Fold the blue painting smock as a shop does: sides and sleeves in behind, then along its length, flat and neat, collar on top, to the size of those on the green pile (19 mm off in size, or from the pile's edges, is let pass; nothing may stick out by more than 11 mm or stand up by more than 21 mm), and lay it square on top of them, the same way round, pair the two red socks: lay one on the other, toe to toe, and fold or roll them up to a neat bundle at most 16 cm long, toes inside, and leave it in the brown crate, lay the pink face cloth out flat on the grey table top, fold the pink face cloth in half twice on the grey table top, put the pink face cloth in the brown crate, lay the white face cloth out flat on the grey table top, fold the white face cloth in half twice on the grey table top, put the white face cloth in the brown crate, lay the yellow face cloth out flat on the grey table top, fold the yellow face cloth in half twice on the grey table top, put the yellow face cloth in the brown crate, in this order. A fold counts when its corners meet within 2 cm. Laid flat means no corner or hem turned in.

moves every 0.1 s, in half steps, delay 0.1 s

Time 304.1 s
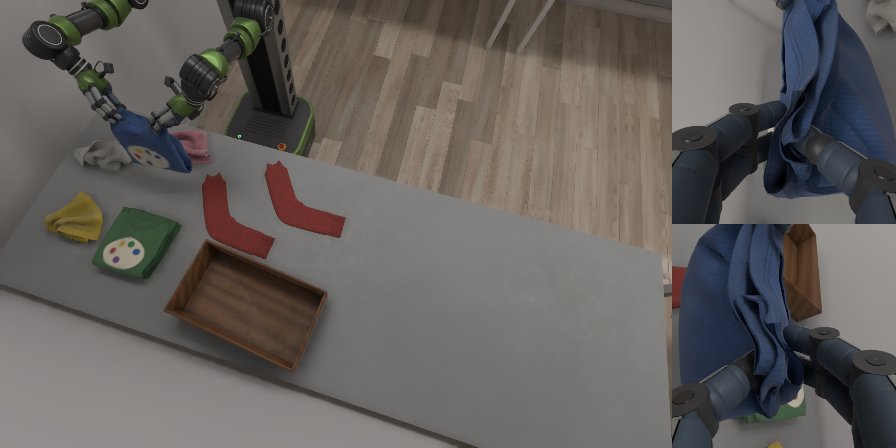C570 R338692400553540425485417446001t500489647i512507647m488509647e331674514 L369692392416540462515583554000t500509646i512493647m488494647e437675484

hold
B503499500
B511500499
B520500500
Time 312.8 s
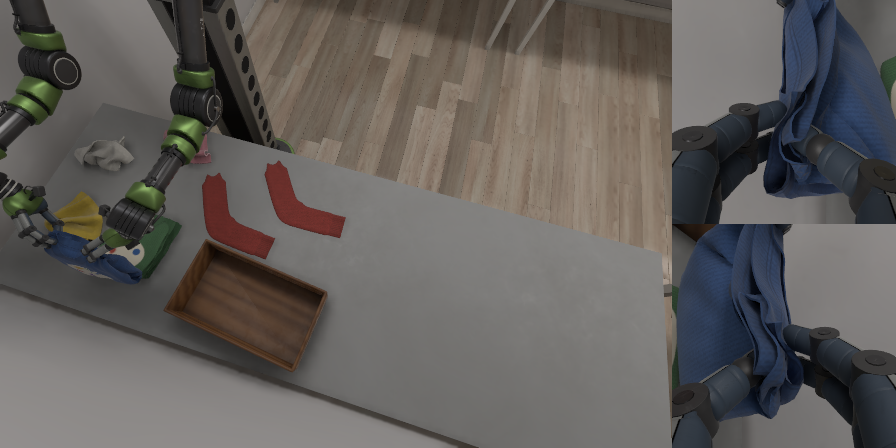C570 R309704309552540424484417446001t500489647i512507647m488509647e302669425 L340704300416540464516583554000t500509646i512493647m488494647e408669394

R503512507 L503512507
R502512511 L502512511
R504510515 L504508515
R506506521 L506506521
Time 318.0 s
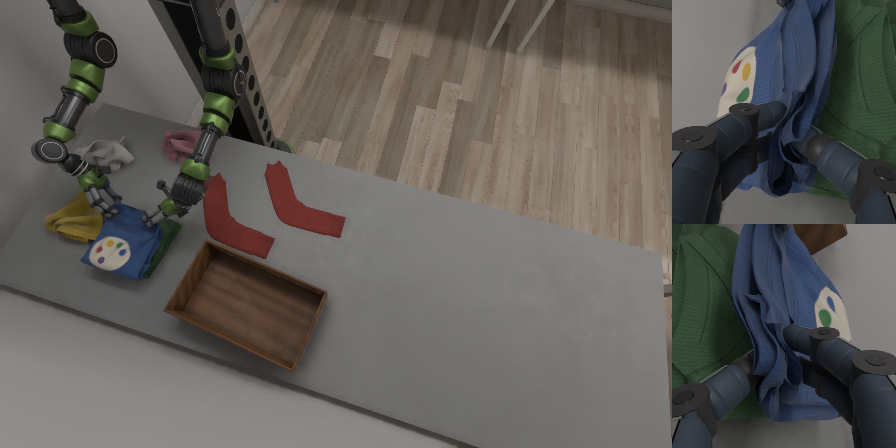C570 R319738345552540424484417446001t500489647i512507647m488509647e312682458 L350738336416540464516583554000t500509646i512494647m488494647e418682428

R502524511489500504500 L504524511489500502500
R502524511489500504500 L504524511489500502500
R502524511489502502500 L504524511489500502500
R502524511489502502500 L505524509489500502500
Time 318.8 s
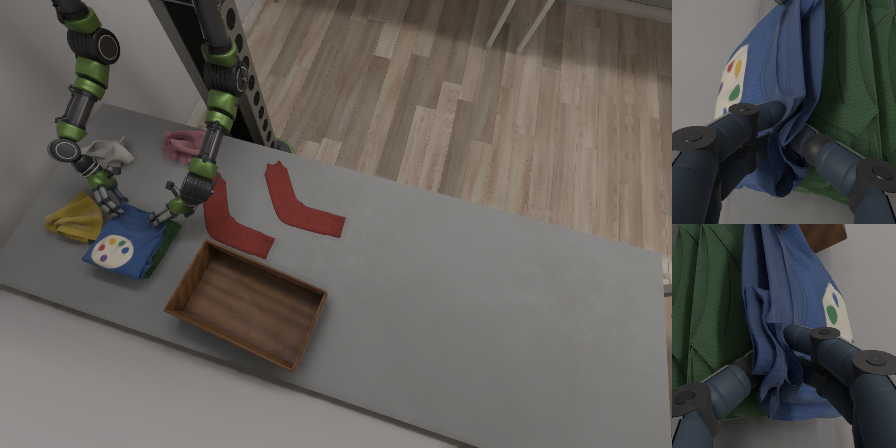C570 R319745347550532419487411457001t500490647i512507647m488509647e313683462 L351745338414532459513589543000t500507645i512493647m488493648e419683431

R501526506491500503500 L501524504493500503500
R501528506491500503500 L501526506493500503500
R501530506493500503500 L501528506493500503500
R501530506493500503500t500528483 L503530507493500503500
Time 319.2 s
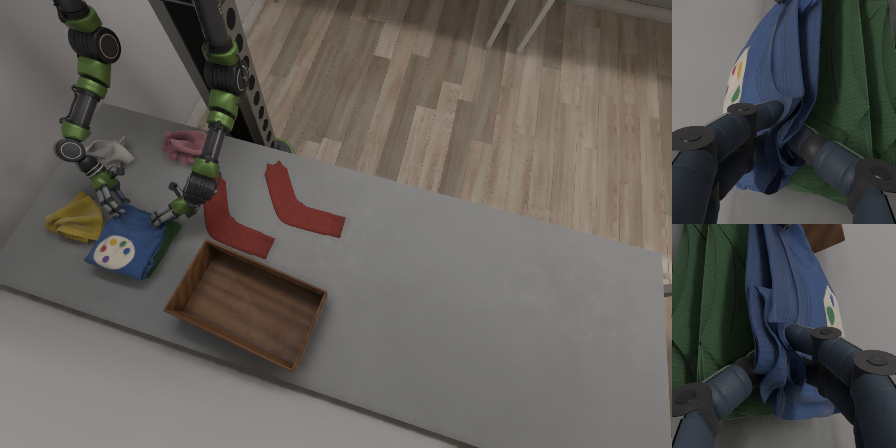C570 R319747348549529418489409461001t500491646i512508647m488511647e313683463 L352747338414529458512591539000t500506644i512492647m488491648e419683431

R501530506 L503530507496500501500
L501528504
hold
hold
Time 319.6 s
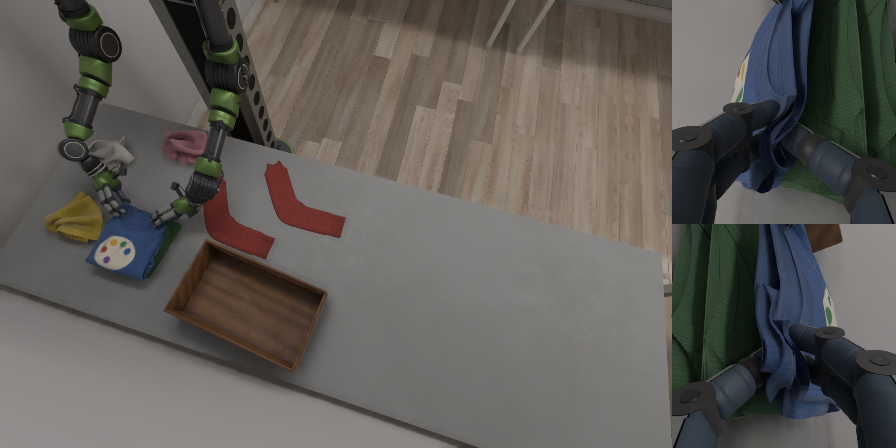C570 R320747348549527417490407464001t500494646i512510648m488513648e313683463 L352748339414526456510593535000t500503644i512490648m488488649e419683432

Rm500474488 Lt500480487m500529486
Rt500524484
hold
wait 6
R501514504503498496500 L501514504506502499500
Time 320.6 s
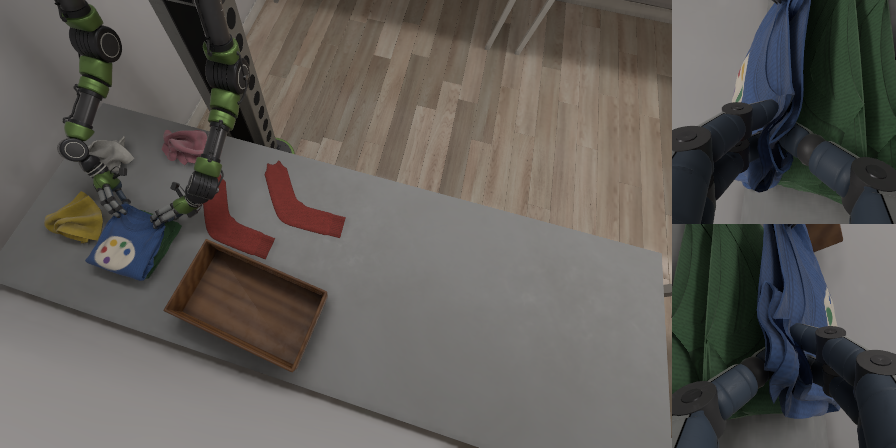C570 R320748348548527417490407464001t500495646i512511648m488514648e313683463 L352748339414526456510593535000t500503644i512489648m488488649e419683432

R501504504507498495500 L501504504511502498500
R501494504509498495500 L499494504513502498500
R501488504511500496500 L499488504513500498500
R501486504 L501486504
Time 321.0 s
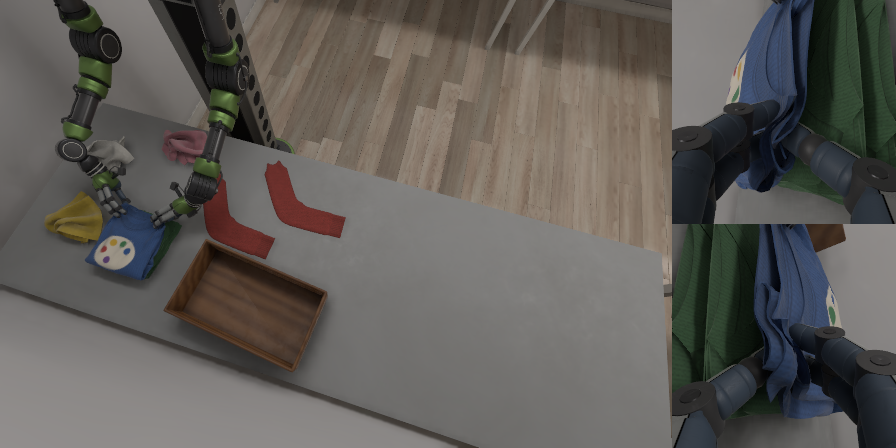C570 R319747348549529418489409461001t500494646i512510648m488513648e313683464 L352747339414529458512591539000t500504644i512490648m488489649e419683432

L503492507504500499500
Rt500524486i500476489m500477490
Rt500518490i500481491m500482493
Rt500513494i500485494m500487495 Lt500483490i500520490m500522489
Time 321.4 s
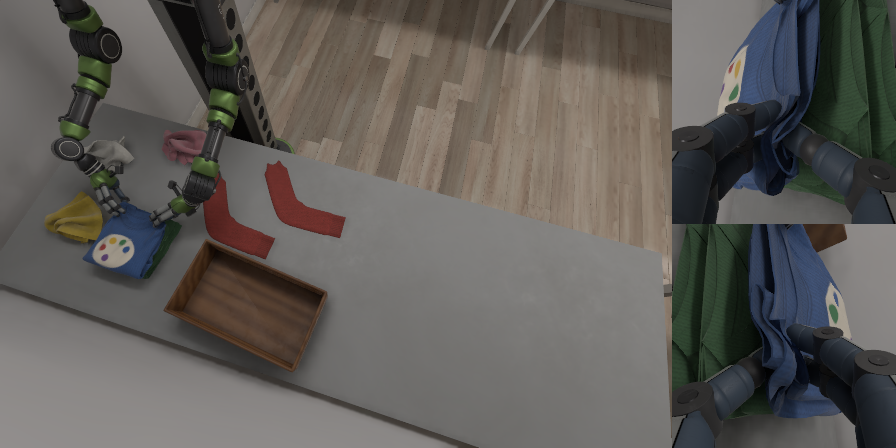C570 R320746348549531419488410458001t500493646i512509648m488512647e313683464 L352746339414531459513590542000t500505644i512491648m488490648e419683433

Lt500488494i500516493m500517492
Rt500515492i500484493m500485494 Lt500489495i500515494m500517493
Lm500516493
R500500500t500505496i500494496m500494497 L500500500t500498498i500506496m500507496
R500498500t500490499i500508498m500507499 L500498500t500513501i500491498m500492498
R500496498t500483500i500516498m500514499 L500496498t500518501i500484498m500484498
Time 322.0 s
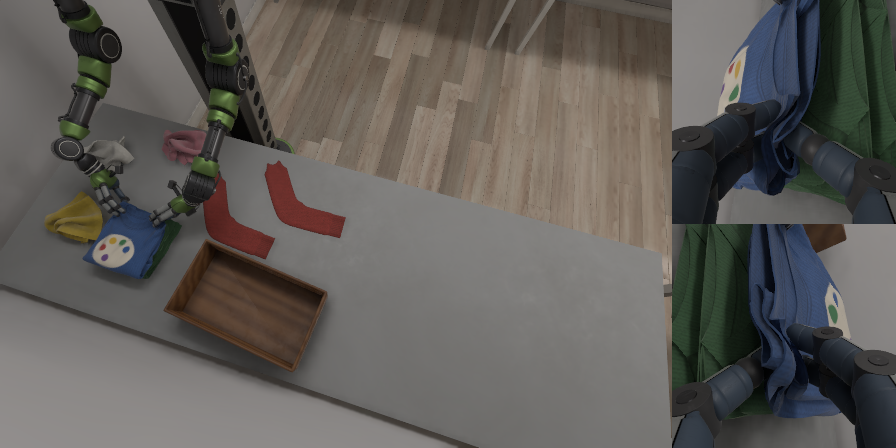C570 R320745348550531419488410458002t500492646i512509648m488512648e313683464 L352745339414531459513590542000t500506644i512491648m488490649e419683433

R500494498t500480500i500517499m500515499 L500494498t500522501i500483499m500483498
R500496500t500480501 L500496500t500522501
R500498500t500482501i500506500m500504500 L500500500t500521501i500495500m500495500
R500500500t500484501i500501500 L498500500t500518501
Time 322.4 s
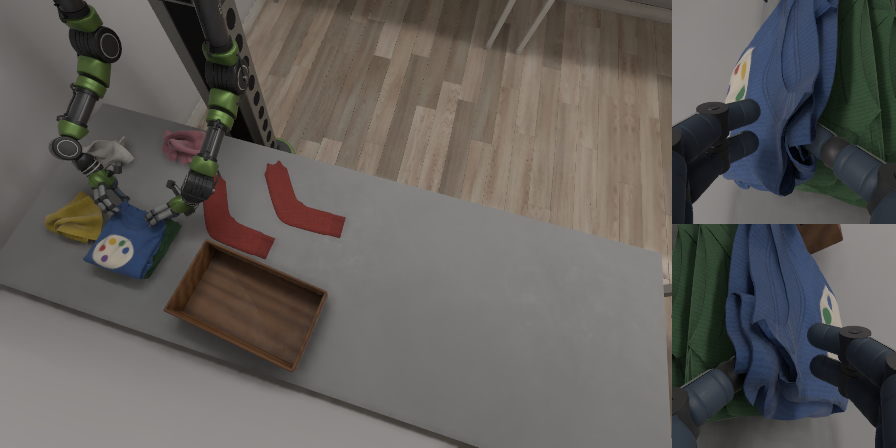C570 R320744348549531419488410458028t500479644i512525646m488525646e313683464 L352744338414531459513590542028t500520644i512475646m488475646e419683433

R498498498t500486501 L498500498t500515501
R498498498t500489501 L500500500
R498496498 L500498500t500510502
R500496498t500495501 L500498500
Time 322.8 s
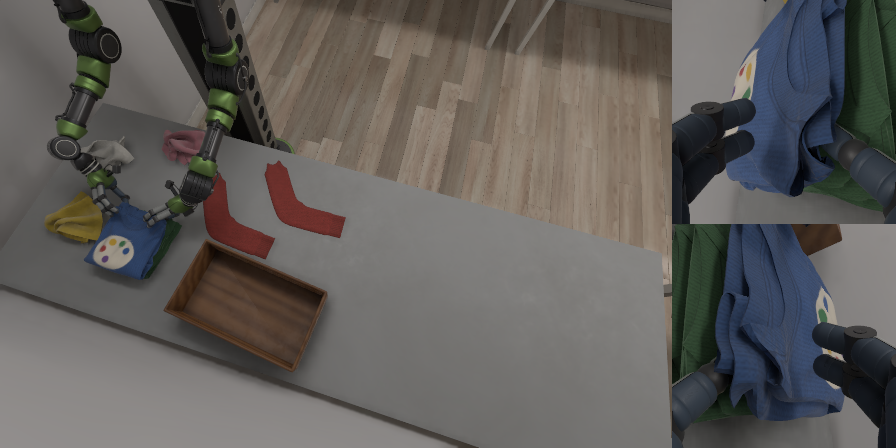C570 R319743347550531419488410458041t500468644i512526646m488526646e313683464 L351743338414532459513590543040t500530644i512474646m488474646e419683432

R500496498t500497501 L500496500t500506502
R500496498t500499501 Lt500503501
Rt500501501 L500498500t500501501
Rt500503501 Lt500498500
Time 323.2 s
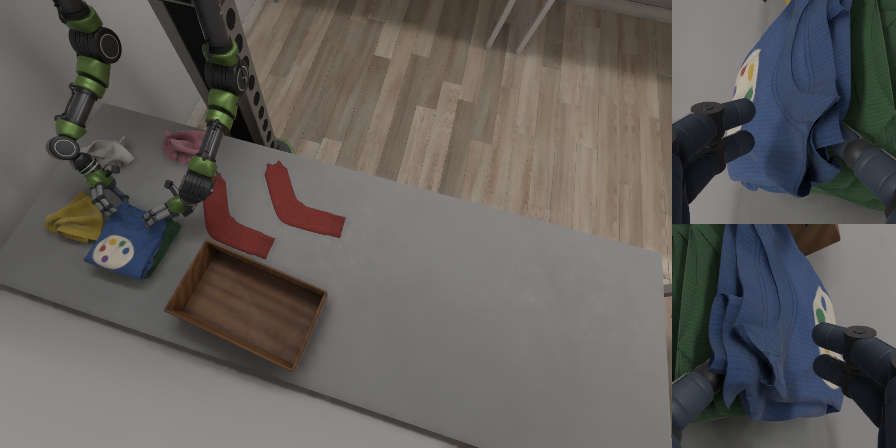C570 R319742347550532419487410457043t500466645i512526646m488526646e313683464 L351742337414532459513590543045t500535646i512474646m488474646e419683432

R500498500t500504501 Lt500497500
Rt500504501 Lt500496500
Rt500504500 Lt500495500
Lt500495500
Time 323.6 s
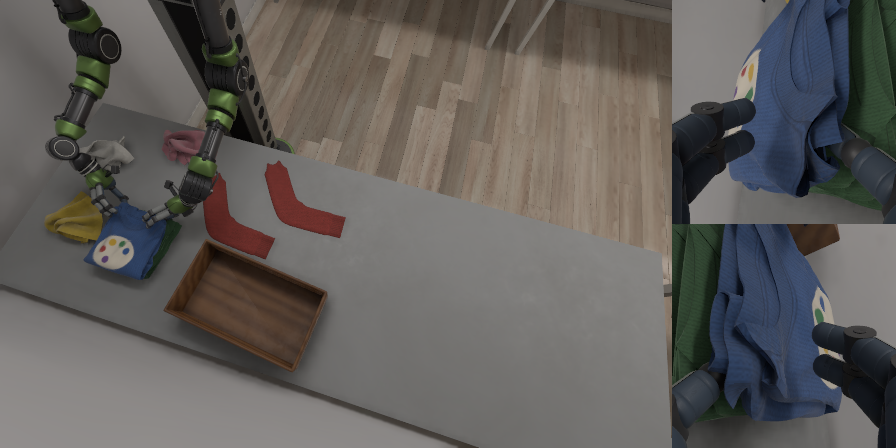C570 R319742347550531419488410458040t500469646i512526646m488526646e313683464 L351742337414531459513590542042t500533646i512474646m488474646e419683432

Rt500503499 L502498502
R499500508 L507500505t500497499
R496500513 L513500508t500499499
R493500517 L516500511
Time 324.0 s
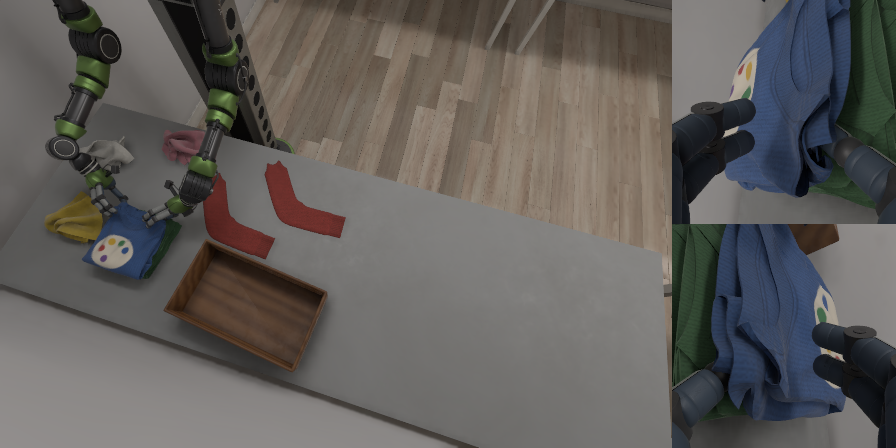C570 R319742347550531419488410458036t500473646i512526646m488526646e313683464 L352742337414531459513590542037t500528646i512474646m488474646e419683432

R493498519 L516498511
R493498519 L516498511
R493498517 L516500511
R493500517 L516500511
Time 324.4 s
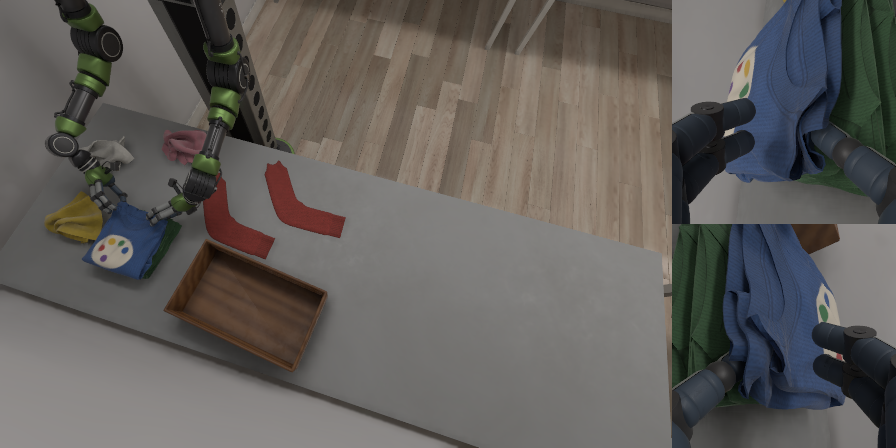C570 R318742350550531419488410458036t500473646i512526646m488526646e314683466 L354742339414531459513590542036t500527645i512474646m488474646e420683435

R493500517 L516500513
R493500519 L514500513
R493498519t500499500 L514498511
R493498519 L516498511
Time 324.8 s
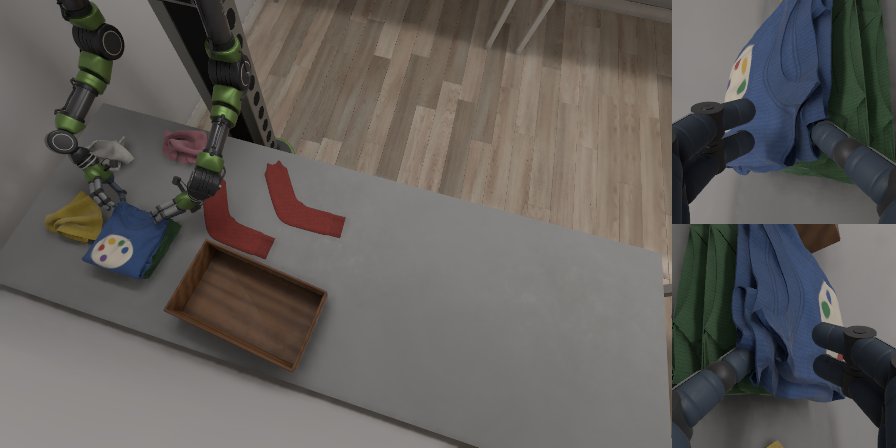C570 R316742353550531419488410458035t500474646i512526646m488526646e314683469 L357742341414531459513590542036t500527645i512474646m488474646e421683437

R493498519 L516498511
R494498521 L518498515
R494496525 L520496516
R493494527 L521494518
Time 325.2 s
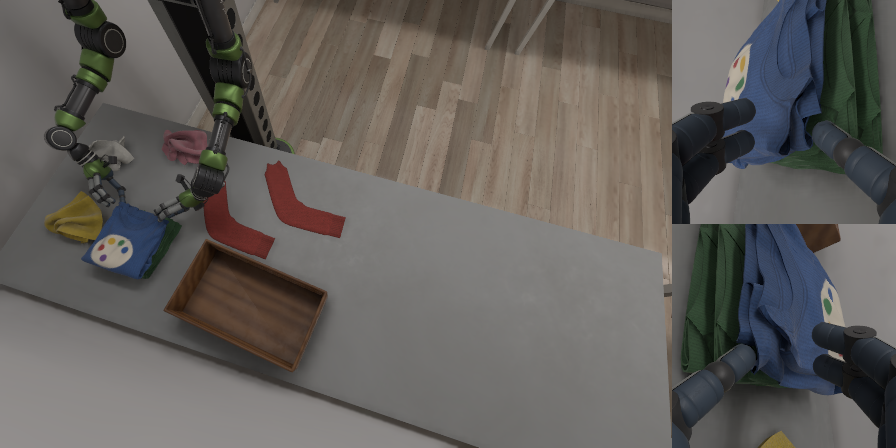C570 R315742356550531419488410458036t500473646i512526646m488526646e315684471 L360742343414531459513590542036t500527645i512474646m488474646e421684440

R491494529 L523494520
R493494529 L523494520
R494494525 L521494518
R495496517
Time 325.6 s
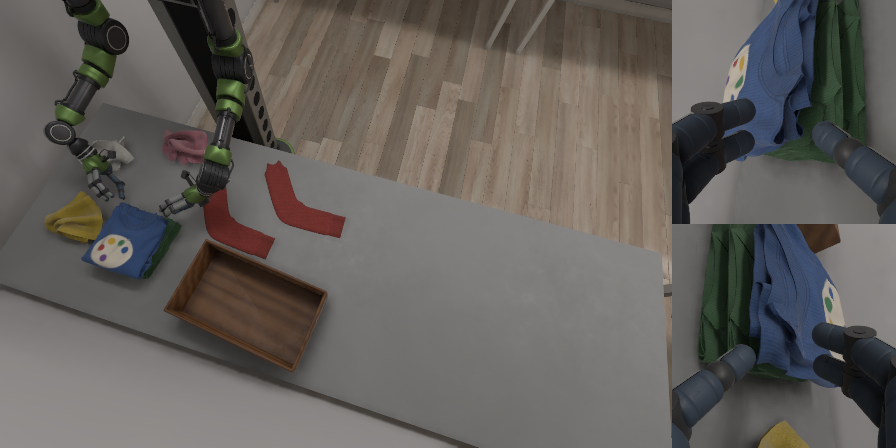C570 R313741361550531419488410458036t500473646i512526646m488526646e317684476 L364741346414531459513590542036t500527645i512474646m488474646e422684444

R499498508
R500498502
hold
hold
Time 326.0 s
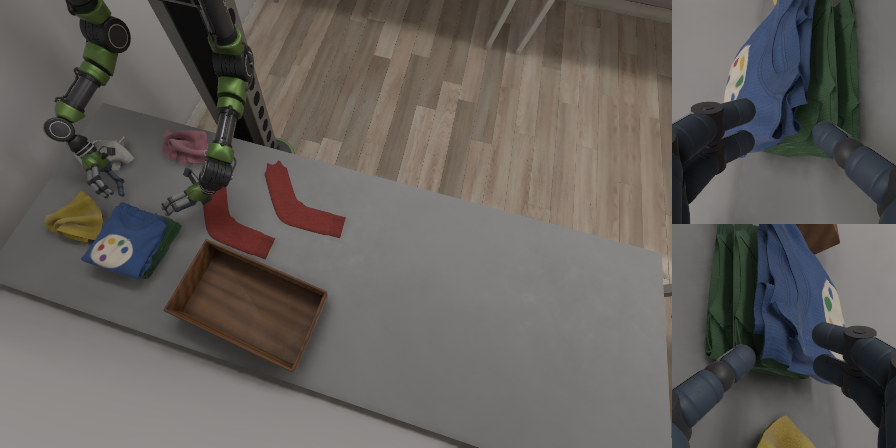C570 R313741363550531419488410458036t500473646i512526646m488526646e317683476 L365741347414531459513590542036t500527645i512474646m488474646e422684445

R499486482498494512500t500505500i500495500m500495500 L486486485492504490500t500496500i500504500m500505500
R501472462496490524500 L473472469483510481500
R500462443496488534500t500505500 L461462457478512476500t500496500i500504500
R500462441496488536500t500505500i500495500m500495500 L459460454476514474500t500496500i500504500m500505500
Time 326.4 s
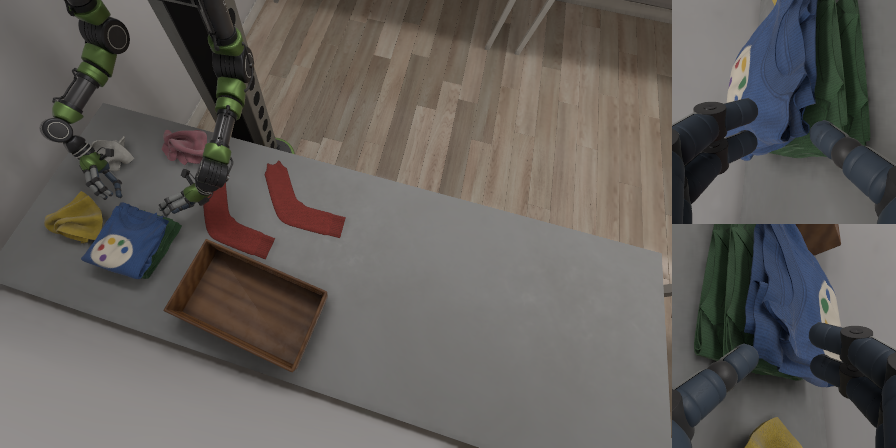C570 R313738360550533420494409459030t500476646i512523646m488523646e317684474 L363739345415534460518591538031t500525645i512476646m488477646e422684443

R500460439496486536500t500505500i500495500m500495500 L457460454476514474500t500496500i500504500m500505500
R502462441496488534500t500505500 L457462454478512474500t500496500i500504500
R505470436498492524500t500505500i500495500m500495500 L454472451485508481500t500496500i500504500m500505500
R506482428500496514500t500505500i500495500m500495500 L449482444494504489500t500496500i500504500m500505500
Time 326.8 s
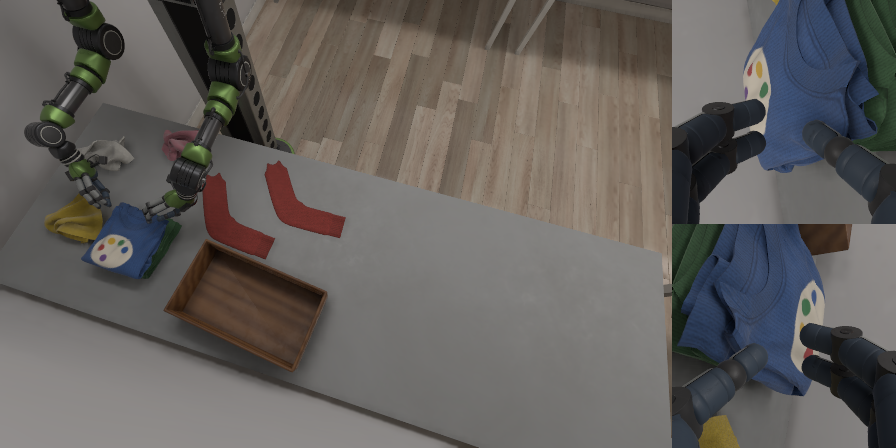C570 R313732349548542423518409461019t500481646i512518646m488518646e314683467 L356732336418542462536591523022t500520645i512480646m488482646e420683436

R510492420503498507500t500505500i500495500m500495500 L443490441499502494500t500496500i500504500m500505500
R510494419t500505500i500495500m500495500 L444492438501500496500t500496500i500504500m500505500
R508494418504500503500t500505500i500495500m500495500 L444492438501500496500t500496500i500504500m500505500
R510492420t500505500i500495500m500495500 L443492440503500496500t500496500i500504500m500505500
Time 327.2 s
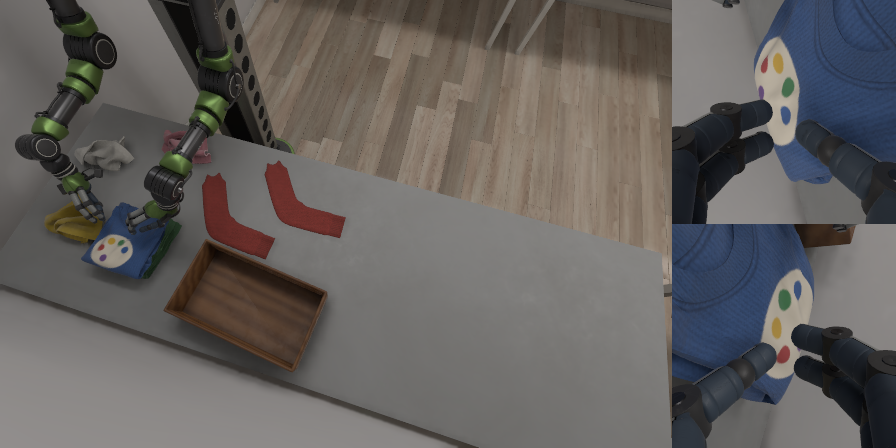C570 R314730335547546424524411461009t500487646i512513647m488513647e312682454 L346730326420546462541589520013t500516645i512485646m488487647e415681424

R510492420504500503500t500505500i500495500m500495500 L443492441503500496500t500496500i500504500m500505500
R509492422t500505500i500495500m500495500 L447494442501500496500t500496500i500504500m500505500
R504498432t500501500i500499500m500499500 L456498448t500496500i500504500m500505500
R498504443502502500500t500507497i500495498m500495498 L468504452t500496500i500505500
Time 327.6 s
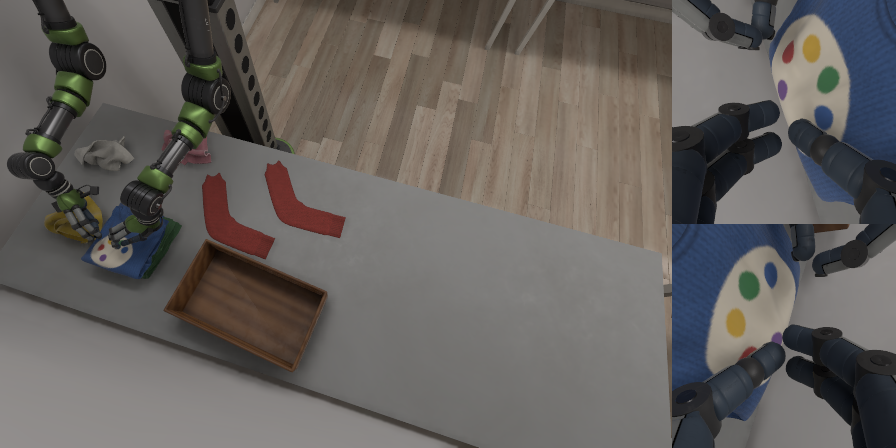C570 R316729320546548425525412460000t500493646i512507647m488507647e310677439 L336729314421548463543588521003t500511645i512489646m488492647e408677410

R494508450t500516491i500488494m500488494 L475508455t500496500i500505500
R494506452t500523486i500482491m500482491 L479508458t500496500i500505500
R494508454t500520488 L479508458t500495498i500504498m500505498
R493508456t500512493i500489495m500489495 L481508460t500486493i500510495m500512494
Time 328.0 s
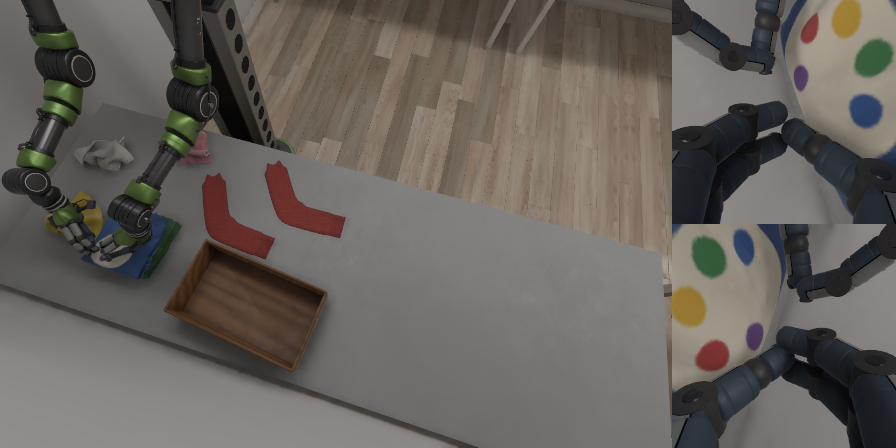C570 R315731309546548425525412459000t500499643i512503645m488503645e308670426 L330731304421548463544588520000t500506645i512495647m488495647e402670398

R495514471t500505498i500495498m500495498 L486512473t500478487i500516491m500518490
R498518487t500498500i500501500m500501500 L494518489t500484491i500512494m500513493
R500522500t500497501i500502501m500502501 L500522500t500492496i500506498m500508497
R501522504 L502522502t500500499i500501500m500502499
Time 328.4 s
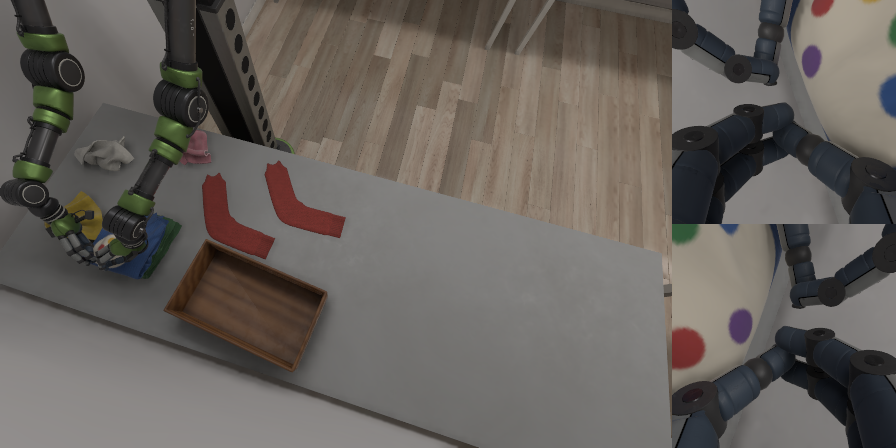C570 R314733303546548425525412459000t500498643i512504645m488504645e307667420 L328733299421548463544588521000t500502643i512497645m488498645e399666393

R501524504 L502522502t500502501i500499501m500502500
R500524502t500504499i500497499m500497499 L502524502t500492496i500506497m500509496
R500520502t500513493i500489495m500489495 L502522502t500483490i500513493m500516492
R500516502t500521487i500483491m500483491 L502516502t500478486i500517490m500520489
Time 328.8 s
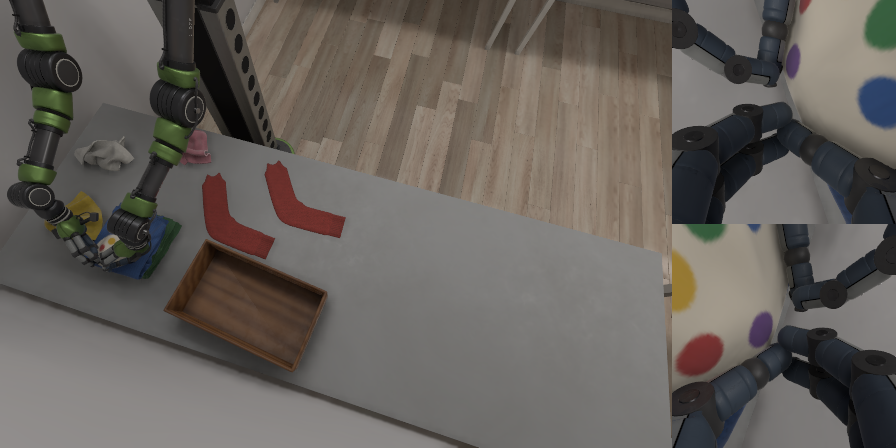C570 R314738304546548425525412459000t500497644i512505646m488505646e307666418 L328738299421548462544588520000t500504644i512496646m488498646e398665391

R502512502t500520487i500483490m500483490 L502512502t500480487i500516491
R502510502m500483491 L501510504i500515492m500518490
R502510502t500517489 L501512504t500482489
R502512502i500485492 L502512502
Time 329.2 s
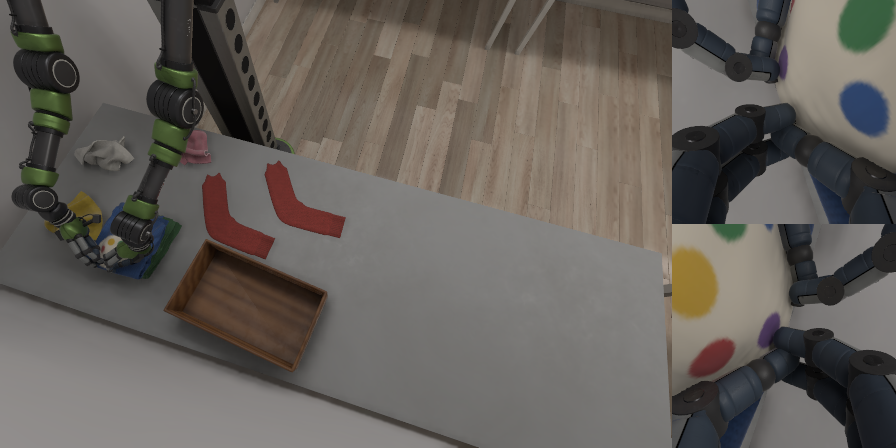C570 R314741303546548425525413459000t500501641i512502644m488502645e306664416 L328741299421548462544588520000t500501642i512498644m488500645e397663389

R502512502 L502512502
R501512504 L502512502
R501510504 L501512504
hold
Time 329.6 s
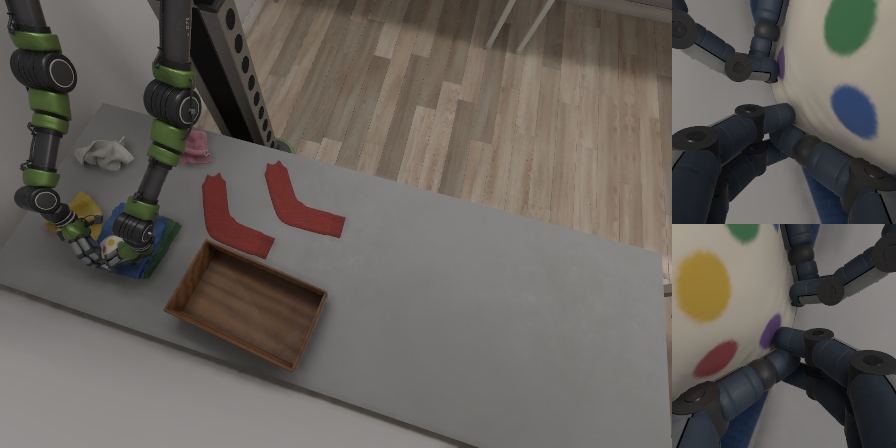C570 R314742303545548425525413459000t500502641i512502645m488502645e306663415 L328742299421548462544587520000t500500642i512498644m488500645e397662387

R502508502t500516490
hold
hold
hold
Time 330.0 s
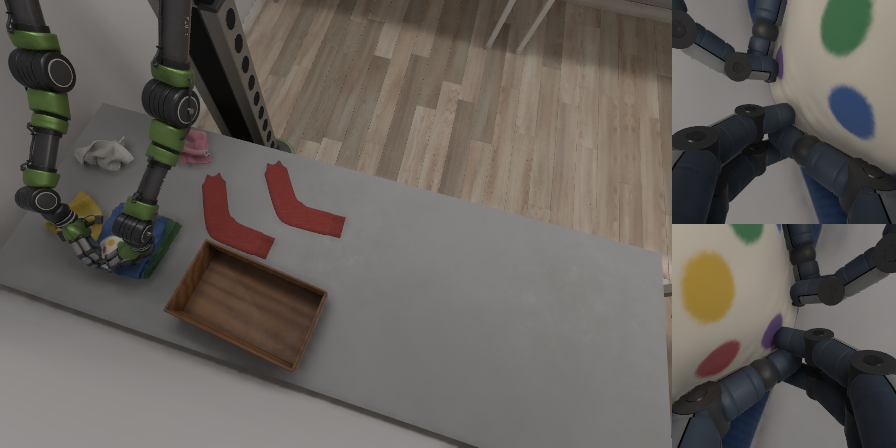C570 R314743303545549425526413458000t500503641i512502645m488502645e306662414 L328743299422549462545587521000t500499642i512498644m488500645e396661387

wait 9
R501508504506498503500i500484492 L501510504503500496500
R503510505513498506500 L501512506506500489500
R503512505517500509500 L501514506509500483500
R503514507518500511500 L503514509509500481500
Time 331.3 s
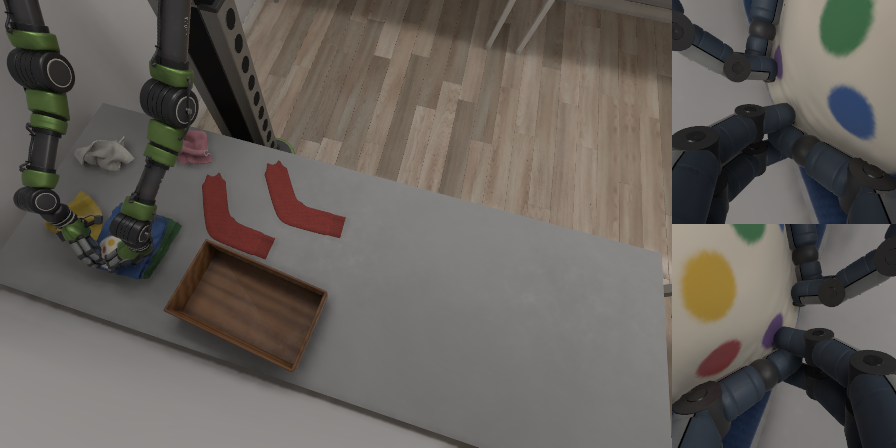C570 R314743303545552427528415455000t500503641i512503645m488502645e306661413 L328743299423552463548585522000t500499642i512498644m488500645e395660386

R503514509518500511500 L505514509511500482500
R502512511518500511500 L504514511509500481500
hold
R502510511508500503500
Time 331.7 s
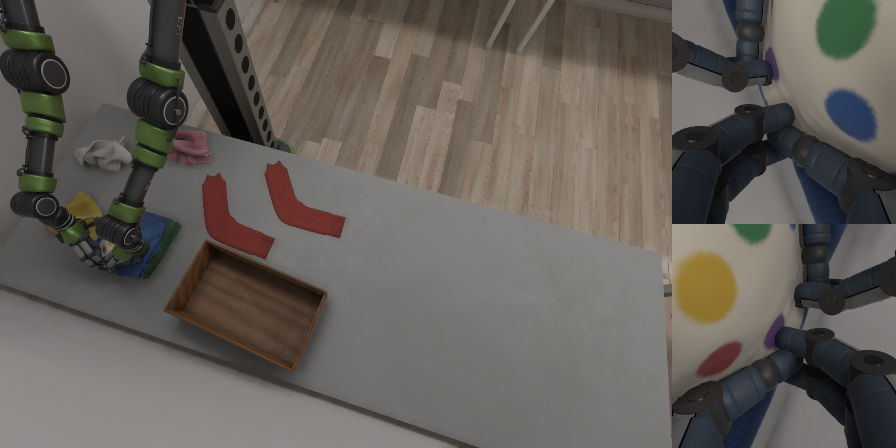C570 R314744303541563434533422447000t500503641i512503645m488502645e308657408 L328744300430563467557577527000t500498641i512498645m488500645e391655382

L507508509502500498500
hold
R500510510
hold
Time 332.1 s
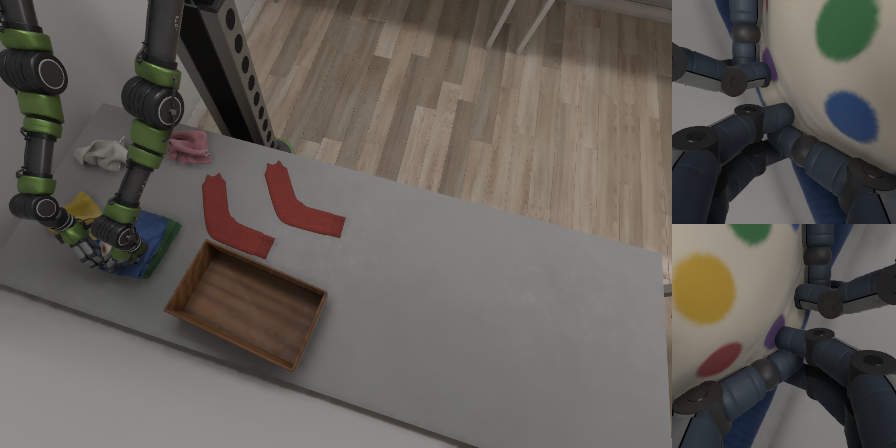C570 R315744303540565435534424444000t500503641i512503645m488502645e308656407 L328745300432566467559576528000t500498641i512498645m488500645e390654381

hold
hold
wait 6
R500498512 L507496509
R502486513500500500500 L507484509
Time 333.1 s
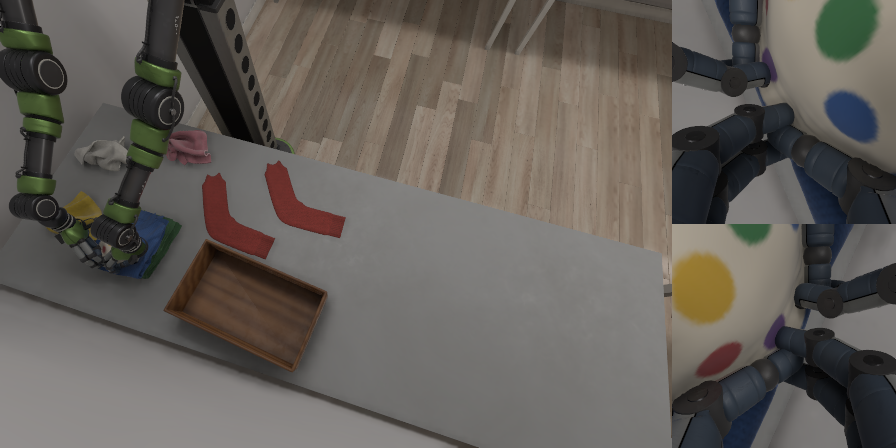C570 R314744303540565435534424444000t500503641i512503645m488502645e308656407 L328745300432566467559576528000t500498641i512498645m488500645e390654381

R502474513 L507474509500498502500
R502468511498500500500 L505466509
R501462508 L503462507499500504500
R501464508 L503462509
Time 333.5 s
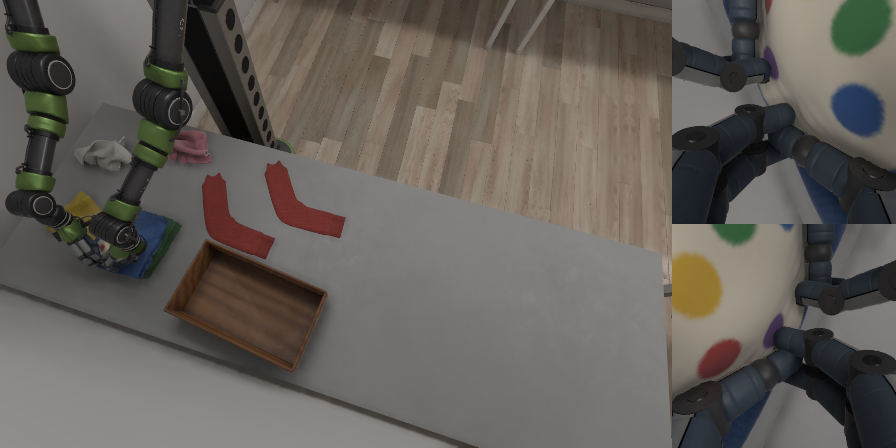C570 R315741305540565436534424444000t500503641i512502645m488502645e309661412 L328741301432566467559576528000t500499642i512498644m488501645e393660386

R505474519498500498500 L507474519
R510488534 L512488537
R514496547 L514496547
R516498547 L514498547
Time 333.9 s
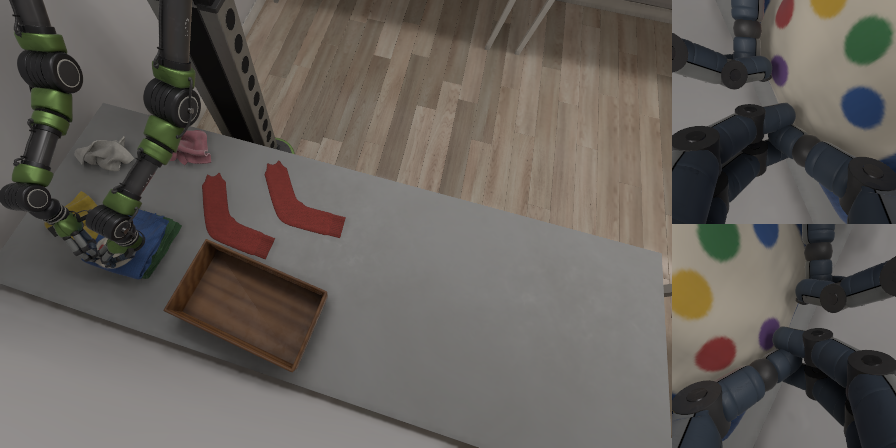C570 R315736308540565435534424445000t500503641i512502645m488502645e309665418 L329736304431565468558576528000t500499642i512498644m488501645e396665392

R512508537 L510506534t500486491i500514493m500513492
R506518521 L506518521
R503526509 L502526511t500485491m500514492
R501528506t500514492i500486493m500486493 L501528506t500485491i500513493m500513492
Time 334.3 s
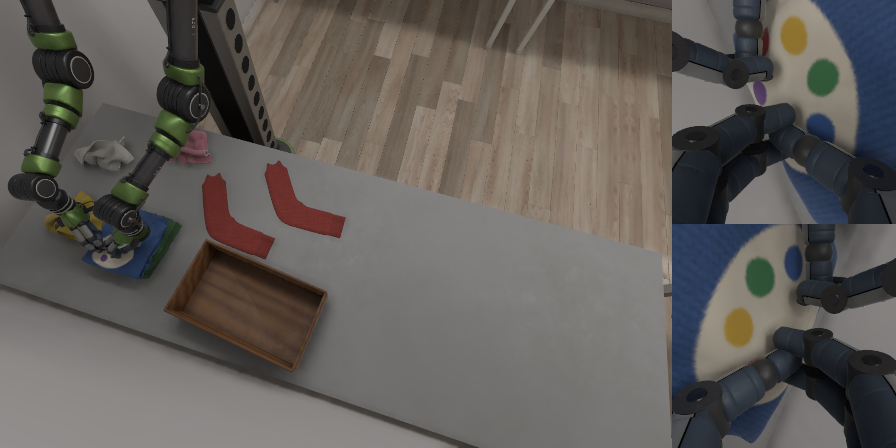C570 R317737314540564435533423445000t500503641i512502645m488502645e311670425 L331737310431565467558576528000t500499642i512498645m488501645e399669398

R501524504 L501522504m500515492
R501518504t500516489i500484491m500484491 L501518504t500483489i500515492m500517491
R501516504 L502516502
R502514502 L502516502
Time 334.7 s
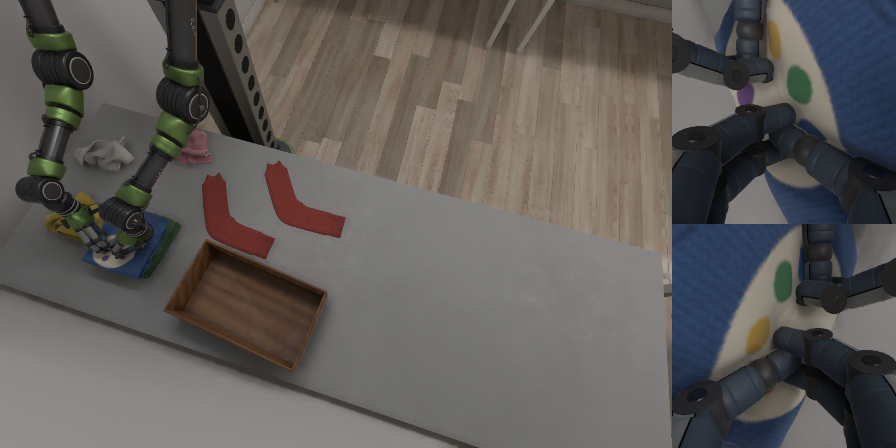C570 R317742314540564435533423445000t500502642i512502645m488502645e310670425 L331742311431565468558576528000t500499642i512498645m488501645e399669398

R502516502 L502516502
R500516502 L502516502
L502514502
hold
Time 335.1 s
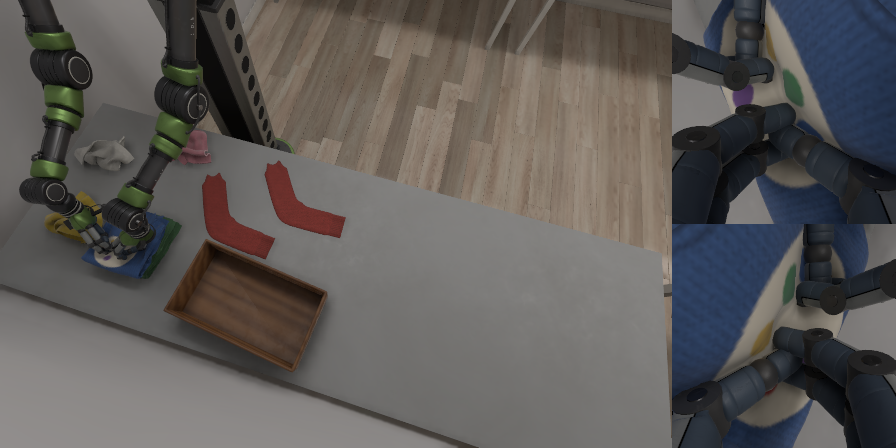C570 R317744315540564435533423445000t500503641i512502645m488502645e310669423 L331744311431564467558577528000t500499642i512498645m488501645e398668397

R502510502t500516490 L502510502500500500500m500517490
hold
hold
hold
